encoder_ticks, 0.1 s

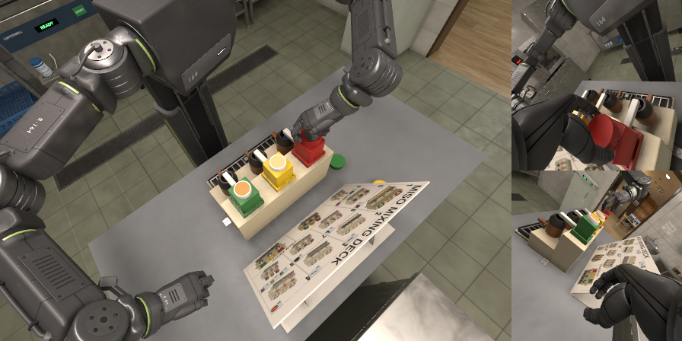R joints 81 83 -89 82 127 -72 -79, 448 -450 201, 0 0 -100, 34 94 0, 22, tips 13 22 104, 20 57 105, 6 56 105, -9 34 55, -18 33 50. L joints 96 20 -100 82 135 -75 -82, 458 -11 246, -1 0 -100, 70 71 -1, 50, tips 11 -7 105, 20 -70 105, 5 -70 105, -8 -36 47, -19 -35 43. Torso joints 750. Base. Camera 607 -358 750, -35 33 -88, 80 60 -10
2969,2993,1036,2986,3490,1231,1147,22,13,22,104,20,57,105,6,56,105,-9,34,55,-18,33,50,3142,2280,905,2980,3579,1200,1117,50,11,-7,105,20,-70,105,5,-70,105,-8,-36,47,-19,-35,43,750,0,0,2048

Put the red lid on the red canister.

2969,2994,1036,2988,3489,1231,1148,22,13,22,104,20,57,105,6,56,105,-9,34,55,-18,33,49,3183,2358,859,3111,3530,1404,1367,53,11,-5,105,20,-73,105,5,-71,105,-8,-36,47,-18,-35,43,750,0,0,2048
